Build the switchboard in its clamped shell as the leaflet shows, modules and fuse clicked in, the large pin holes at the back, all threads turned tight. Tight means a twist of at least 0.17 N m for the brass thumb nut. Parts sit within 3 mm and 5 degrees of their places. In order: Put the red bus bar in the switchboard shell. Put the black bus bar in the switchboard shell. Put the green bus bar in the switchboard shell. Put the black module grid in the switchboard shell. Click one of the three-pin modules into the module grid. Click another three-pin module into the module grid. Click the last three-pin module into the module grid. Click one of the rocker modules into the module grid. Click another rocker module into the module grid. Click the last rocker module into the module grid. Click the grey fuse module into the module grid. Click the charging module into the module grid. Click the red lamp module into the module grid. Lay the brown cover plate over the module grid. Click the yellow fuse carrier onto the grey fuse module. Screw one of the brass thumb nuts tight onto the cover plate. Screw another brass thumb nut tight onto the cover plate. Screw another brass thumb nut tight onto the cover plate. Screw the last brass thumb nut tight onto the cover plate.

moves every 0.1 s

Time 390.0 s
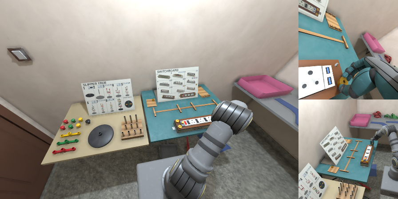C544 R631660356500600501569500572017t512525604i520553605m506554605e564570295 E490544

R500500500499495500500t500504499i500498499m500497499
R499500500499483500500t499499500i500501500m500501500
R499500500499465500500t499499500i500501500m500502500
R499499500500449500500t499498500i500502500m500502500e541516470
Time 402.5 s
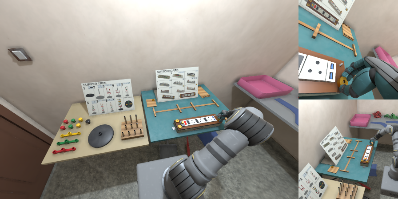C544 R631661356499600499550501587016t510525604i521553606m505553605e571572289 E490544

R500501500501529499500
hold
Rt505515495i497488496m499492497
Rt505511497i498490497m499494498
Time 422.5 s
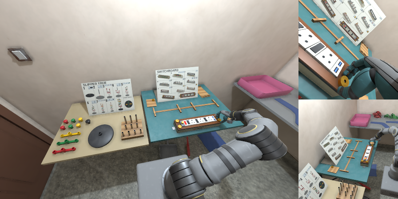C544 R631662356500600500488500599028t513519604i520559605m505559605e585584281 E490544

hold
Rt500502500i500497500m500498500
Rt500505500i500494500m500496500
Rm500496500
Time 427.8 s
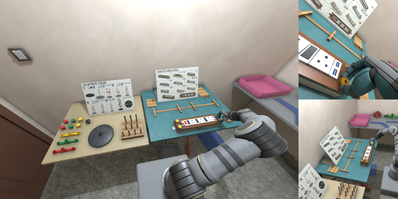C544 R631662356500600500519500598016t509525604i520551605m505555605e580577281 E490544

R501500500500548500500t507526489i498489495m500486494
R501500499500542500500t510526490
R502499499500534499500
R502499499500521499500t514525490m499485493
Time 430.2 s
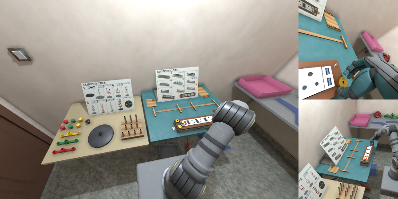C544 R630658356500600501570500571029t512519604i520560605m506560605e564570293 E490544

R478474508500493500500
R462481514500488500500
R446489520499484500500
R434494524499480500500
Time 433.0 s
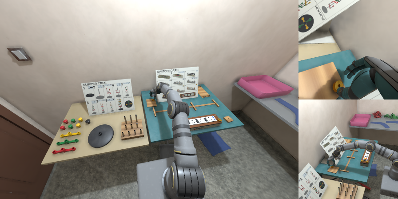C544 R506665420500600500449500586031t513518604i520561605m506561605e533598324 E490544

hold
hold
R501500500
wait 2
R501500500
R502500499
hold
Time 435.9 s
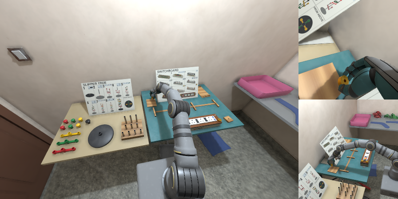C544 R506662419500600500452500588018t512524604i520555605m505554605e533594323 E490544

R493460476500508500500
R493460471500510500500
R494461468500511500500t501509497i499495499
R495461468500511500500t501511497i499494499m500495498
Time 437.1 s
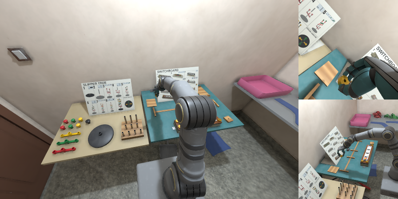C544 R515630389500600500482499598017t513525604i520555605m505553605e531558290 E490544

R567508484
R572513486
R574515486
R574515486
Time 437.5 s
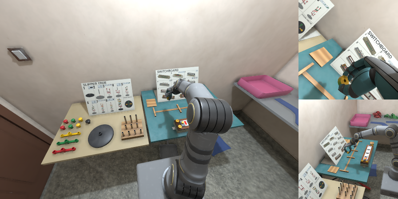C544 R538633384499600500483500599017t513525604i520555605m505553605e537557286 E490544

R574515486
R574515487500500499500
R574514487
R574515487
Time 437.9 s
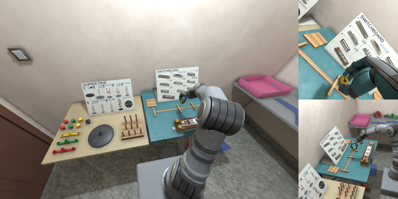C544 R563639379500600500483500599017t513525604i520555605m505553605e546559288 E490544

R573515486
R573515486
R573515486
R573515487t500512497
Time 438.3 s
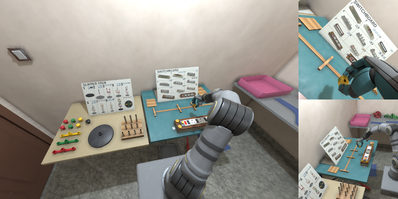C544 R588644375500600500483500599017t513525604i520555605m505553605e556564290 E490544

R573515487
R573515487
R572515486
R566516487
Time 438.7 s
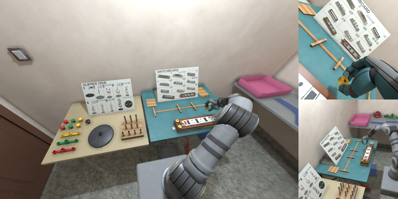C544 R613649371500600500483500599017t512525604i520555605m505553605e569574294 E490544

R556518489
R537520493
R520519496
R507513499
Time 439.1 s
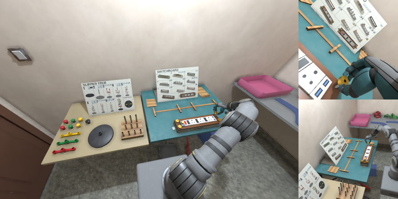C544 R628656368500600500483500599017t512525604i520555605m505553605e578585295 E490544

hold
hold
R499501500500499500500
hold
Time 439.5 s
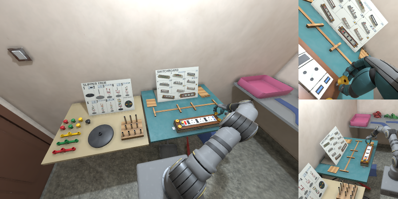C544 R629657368500600500483500599017t512525604i520555605m505553605e579586295 E490544

R500500500
hold
hold
R500502501
R500505501499501500500
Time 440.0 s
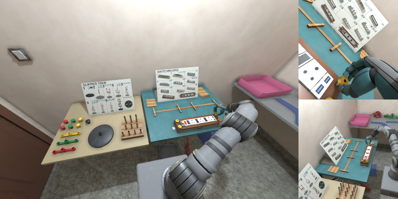C544 R629657367500600500482500598017t512525604i520555605m505553605e579586295 E490544

R500507501
R500506501
R500504500
hold
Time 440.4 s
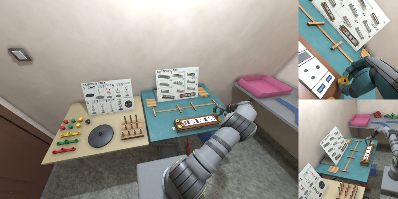C544 R629660368500600499483501599017t512525604i520555605m505553605e579587296 E490544

R500500500
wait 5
R499499501
R498499501
Rt502513496
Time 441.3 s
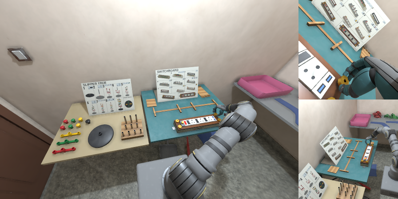C544 R629660368500600499483501599017t512525604i520555605m505553605e579587296 E490544

hold
hold
R500503500
R500506500500501500500
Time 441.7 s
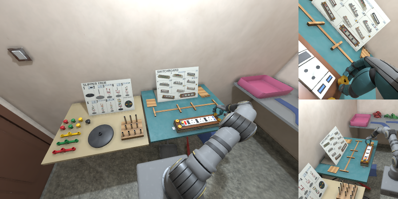C544 R629660368500600499483501599017t512525604i520555605m505553605e579587296 E490544

R500505500500509500500
R499502500500520500500
R499500501500538499500
R499500501500554499500
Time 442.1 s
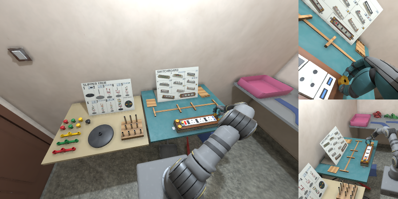C544 R629661368500600499511501599017t512524604i520554605m505553605e576583296 E490544

R498501500499565499500e447473526
R499502499500570500500
R499502499500570499500
R500501500500570499500
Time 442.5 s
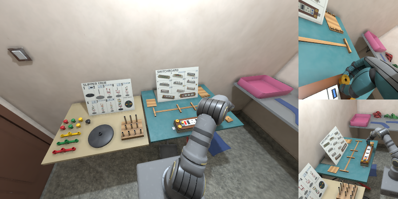C544 R629662367498600499579503561016t512526604i520556605m505554605e557577307 E490544

R500498501500570498500
R500496503500570497500
R500496504499571496500
R500497504498570496500
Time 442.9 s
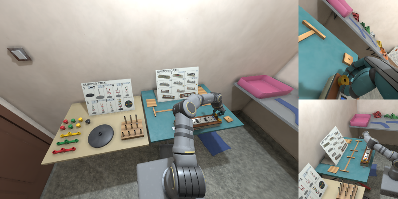C544 R629661367497600500599503484017t509525604i520554605m505553605e540597323 E490544

R500498502498559497500
R499498501498544497500t507514496i499496499
R499498500499526498500
hold
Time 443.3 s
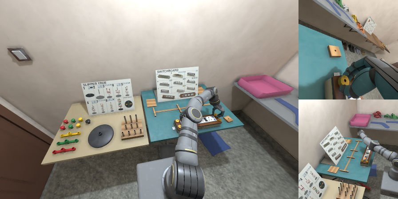C544 R629661368500600499580499440017t510525604i519555605m505553605e552610324 E490544

hold
hold
hold
R501497501500492500500t503507498i500497499m500497498
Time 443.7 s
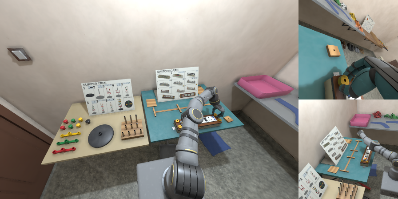C544 R629661367500600499579499438017t511525604i519555605m505553605e553611324 E490544

R501496501500482500500t500501500i500499500m500499500
R500495502500463501500t500499500i500501500m500501500e457474506
R500496501500447501500t500499500i500502500m500502500
R499498500500436500500t500499500i500503500m500502500
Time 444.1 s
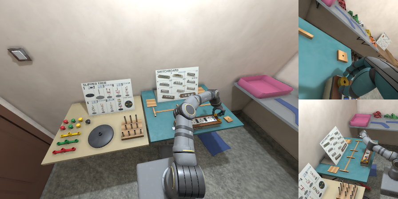C544 R629661368499600500598501478021t511523604i519556605m504556605e543604325 E490544

R499501498500433500500t500498500i500503500m500502500
R499503497500432500500t500498500i500501500m500502500
R499502498500431500500
R499499500501430499500t500498500m500502500
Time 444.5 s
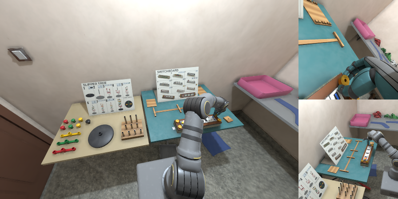C544 R629662367498600498584503555023t514523604i519558605m504558605e548582315 E490544

R499498501501430499500
R501496502502430499500t495495500
R502496502503430500500t494494500
R503496501503430501500t495495500
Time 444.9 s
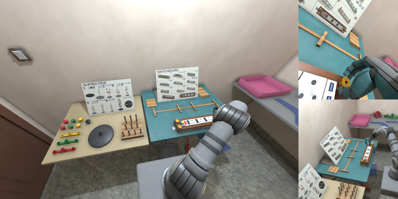C544 R628661368500600497517503598027t510519604i519558605m504559605e570579298 E490544

R502496500503433501500t501501501i501498500m501497500
R502498498502445501500t503504501i501496500m501495500
R501500497501461501500t503500501m501495500
R500501497500478501500i500496500m500494500
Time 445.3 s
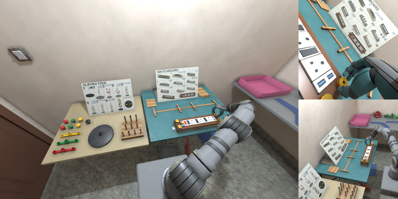C544 R628661368501600500458501591023t512520605i520555605m506555606e582595298 E490544

R500502499500492501500i500496500m500494500
R500501499500505501500i500495500m500499499
R500501499500517500500t501506499i499499500m500498499
R500500499500536500500t501513497i499497498m500495497e480455494
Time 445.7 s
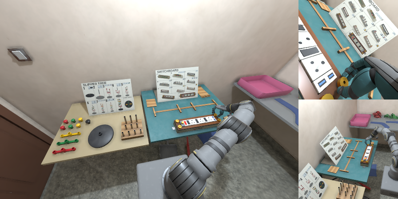C544 R628661368500600500464500593020t513520605i520553606m505553605e582596298 E490544

R500500499499553500500t502518495i498494497m499492496
R500499499499565500500
R499500498499569499500t503516495i499493498m499492497
R499500498500570499500t503516496
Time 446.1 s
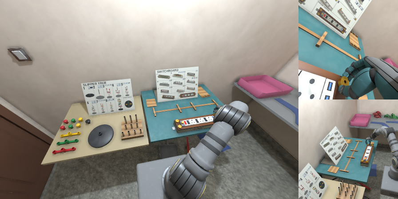C544 R629661368499600498535502594017t512523604i520553605m504552605e571579298 E490544

R499501498500571499500t503515496
R499501498500571499500
R499499499500571498500
R499497501500570497500t502512497i498489497
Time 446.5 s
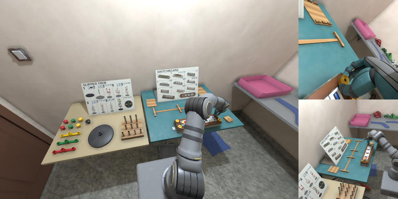C544 R629662367497600499593503538016t513525604i521555605m504552605e548582314 E490544

R499496502499570497500
R499497503499570497500
R499497502499567497500
R499498501499555497500
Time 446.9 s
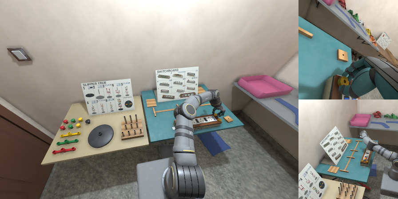C544 R629661368498600500592501460017t511523604i520553605m504552605e543603325 E490544

R498498500499540498500t503514496i498492497
R498498500499523499500
hold
R499498500500504499500
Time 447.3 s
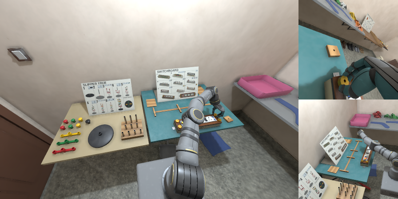C544 R629661367500600499578500437017t512524604i520554605m504552605e554611323 E490544

hold
hold
hold
R499497501500492500500t502508498i499495498m500495498
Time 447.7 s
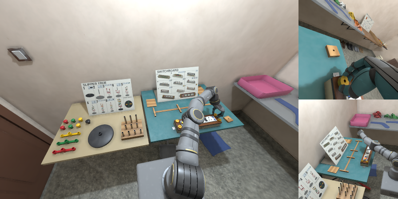C544 R629661367500600499577499437017t512524604i520553605m504552605e554612323 E490544

R499496501500482501500t500501500i500499500m500499500
R499496501500465501500t500499500i500501500m500501500e455475507
R500497501500449500500t500498500i500501500m500501500e452465503
R499498500500437500500t500498500i500502500m500502500
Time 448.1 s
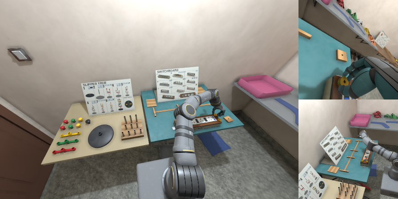C544 R629660368499600500597501475021t512522604i520556605m504555606e543605325 E490544

R499500498500432500500t500497500i500502500m500502499
R499502498500430500500i500503500m500502499
R499503498500430500500
R499500500501429499500m501503500
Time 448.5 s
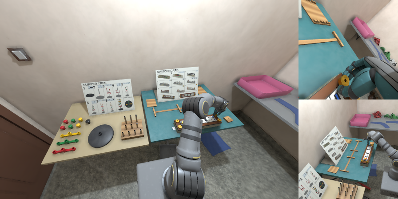C544 R629662367498600498585503553024t515522604i520558605m504557605e547583316 E490544

R499498501501429499500
R501496501502429499500
R502496501503428500500t495495501
R502496501503428501500t496496501
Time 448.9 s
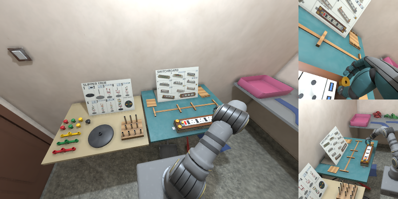C544 R628661368500600497517503598027t512520604i520559605m505559606e569579299 E490544

R502497500503430501500t500501501i500497500m500497500
R502499499502443501500t501506500i500495500m500494500
R501501497501459501500t502502500i500495500
R500502497500477501500i500494500m500494500
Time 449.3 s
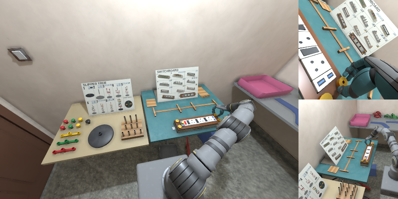C544 R629661368501600500455501590021t513521605i520554606m505554606e582596298 E490544

Ri500494500m500494500
R500501499500504501500t500502499i500499499m500499499
R500501499500516501500t500509498i499497498m500497498
R500500499500535500500t501515497i499495498m500495497e482453493
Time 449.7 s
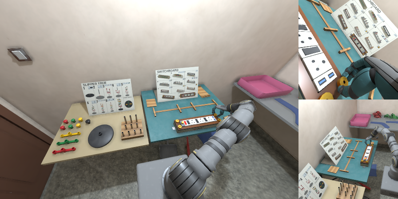C544 R629661368500600500461500592019t512522604i520553605m505553605e583597298 E490544

R500500499500552500500t502518495i498491497m500492496
R499499499499564500500
R499500499499569500500m500493497
R498501498499571499500
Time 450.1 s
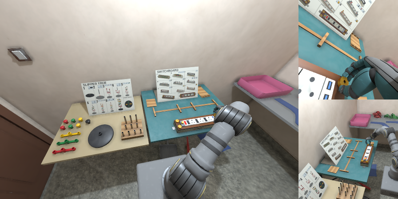C544 R629661368499600498531502595017t511523604i520553605m505553605e571580298 E490544

R498502498500572499500m500492497
R499502498500572499500t505515496
R499501499500571499500
R499498501500571498500t504513496i498488496m499490496
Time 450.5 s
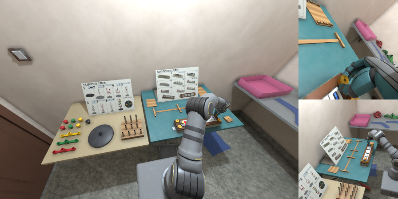C544 R629662367497600499591503540016t513525604i520555605m506553605e549581313 E490544

R499497503499571497500
R499497503499570497500
R499497503499568497500t501514496i498489497m500493497
R498498502499557497500
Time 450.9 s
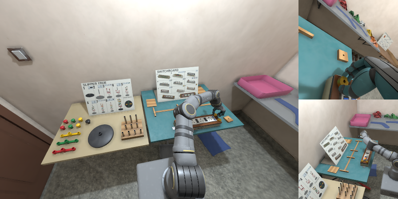C544 R629661367498600501592502462017t511523604i520553605m505552605e542603325 E490544

R498499501498542498500
R498499501499525498500t506516496i499491497
R498499500499512499500
hold
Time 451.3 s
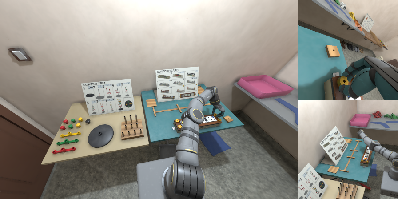C544 R629661367500600500577499437016t511524604i521553605m505552605e554611323 E490544

R499499501
hold
hold
hold
R500498501500492500500t503509498i499494498m500495498
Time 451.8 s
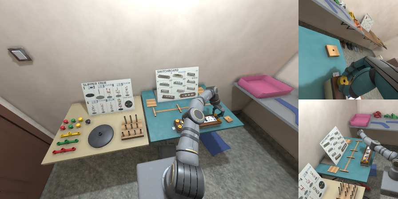C544 R629661367500600499577500436016t512524604i521553605m505552605e555612323 E490544

R500497502500482500500t501502500i500499500m500499500
R500497502500465500500t500499500i500501500m500501500e455478509
R499497502500449500500t500499500i500502500m500502500
R499498500500438500500t500498500i500502500m500502500
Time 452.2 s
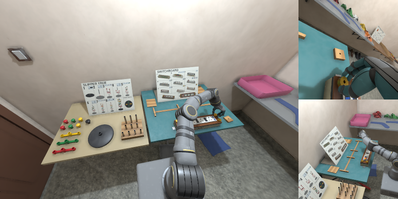C544 R629661368499600500594501465021t511522605i521555606m505555606e543605325 E490544

R498500499500433500500t500498500i500503500m500502500
R498502498499431500500t500496500i500504500m500503499
R498503498500431500500
R499500500501430499500t501499500
